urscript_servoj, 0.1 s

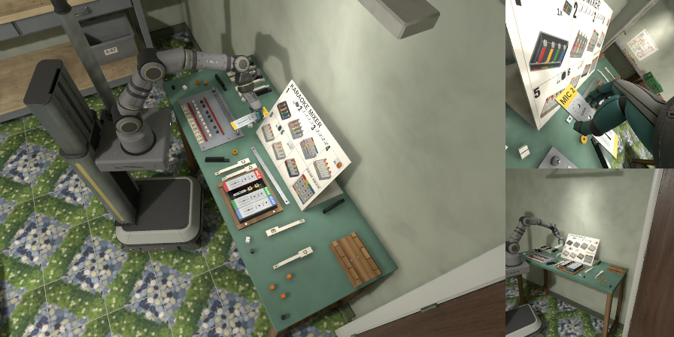R joints -17 26 -3 83 -38 67 93, 555 23 163, 1 0 -100, 43 -90 0, 36, tips 13 14 104, 20 63 105, 6 63 105. Torso joints 502. Base. Camera 489 -870 1247, 3 51 -86, 100 -5 1
servoj([-0.2915, 0.4619, -0.0558, 1.4474, -0.6632, 1.1726, 1.6214])
rq_move(140)
set_thumb([0.013, 0.014, 0.104])
set_index([0.020, 0.063, 0.105])
set_middle([0.006, 0.063, 0.105])
set_torso([0.502])
set_base([0.000, 0.000, 0.0000])

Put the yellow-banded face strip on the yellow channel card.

servoj([-0.1800, 0.3790, -0.1038, 1.5662, -0.6572, 1.0634, 1.5187])
rq_move(186)
set_thumb([0.014, 0.026, 0.102])
set_index([0.019, 0.056, 0.104])
set_middle([0.005, 0.057, 0.104])
